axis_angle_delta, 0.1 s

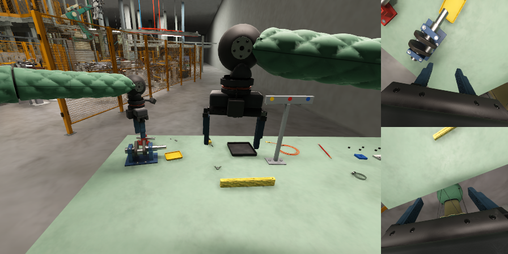R 544 -13 1165, 0 0 -100, 0 -100 0, 110. L 798 365 1045, -1 0 -100, -68 -74 1, 55. Camera 154 19 1358, 91 16 -38, 18 -98 0

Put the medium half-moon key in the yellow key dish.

right position: 0.0 0.0 0.0; rotation: 0.84 -0.49 0.23 0.1
left position: 4.6 -2.1 -2.2; rotation: -0.06 -0.06 -1.00 8.0; gripper: 4.7
